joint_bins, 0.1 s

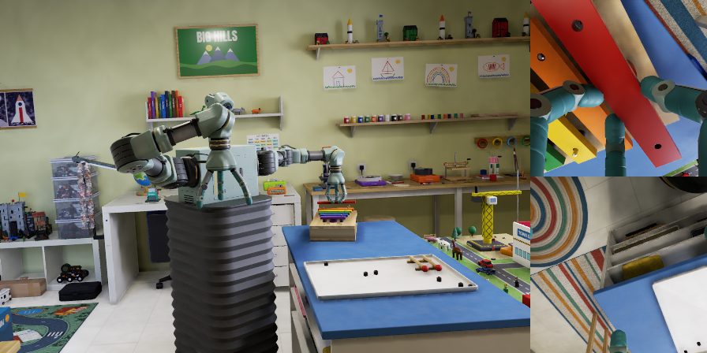R joints 111 51 -85 105 -122 136 96, 443 -274 331, 0 0 -100, 0 100 0, 142, tips 0 -82 147, 71 41 147, -71 41 147. L joints 91 130 -93 69 -124 107 33, -62 774 133, 0 0 -100, -62 78 0, 31, tips 0 29 146, 16 -13 144, -16 -13 143. Torso joints 360. Base. Camera 1637 -1097 557, -77 63 -11, 64 77 -5

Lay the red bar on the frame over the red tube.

128 128 128 128 128 128 128 255 128 128 128 128 128 128 128 128 128 129 129 127 134 125 126 134 29 128 128 128 128 128 128 128 128 128 128 128 128 128
